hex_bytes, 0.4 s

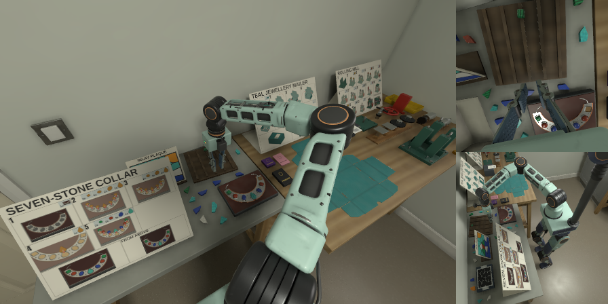R -46 624 584, -2 100 2, 86 1 51, 25. Base. Head -29 43. Camera 1556, 0 68 73, 100 0 0

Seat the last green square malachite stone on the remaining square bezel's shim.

C87874825815844A25D25800800800800800
